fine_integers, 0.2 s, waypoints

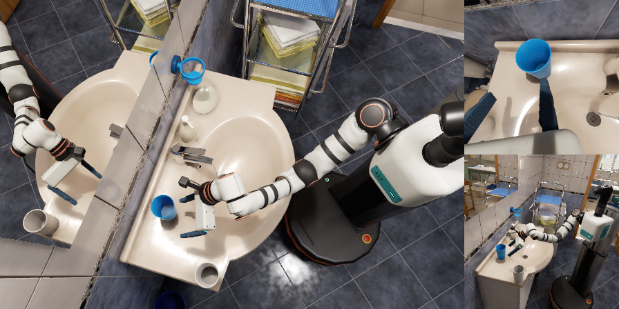R 649 -257 974, 64 -28 -71, -41 -91 0, 96. Camera 621 3 1984, -17 -30 -94, -88 48 0
64866,-25658,97358,27095,-5772,11125,9600

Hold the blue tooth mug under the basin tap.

64705,-27956,97446,26860,-5964,11312,9600
